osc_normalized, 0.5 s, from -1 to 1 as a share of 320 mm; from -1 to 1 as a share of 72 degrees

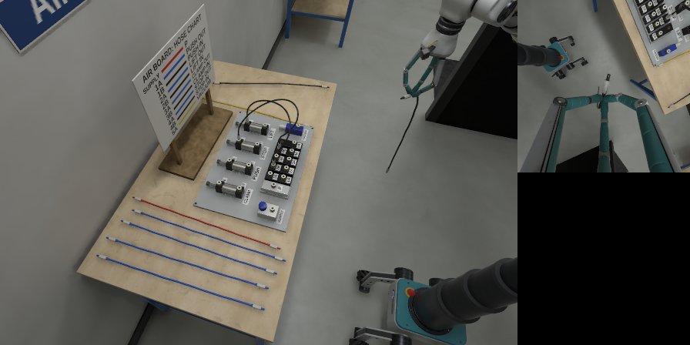R 421 -391 1218, 0 0 -100, 50 -86 0, 0, tips 0 -9 200, 4 3 200, -2 3 200. Base. Camera 659 445 1841, 17 -53 -83, -95 -30 -1

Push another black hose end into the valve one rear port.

[-0.001, 0.000, 0.002, 0.000, 0.000, 0.000, 0.44, 0.000, 0.000, 0.000, 0.000, 0.000, 0.000, 0.000, 0.000, 0.000, 0.000, 0.000, 0.000]
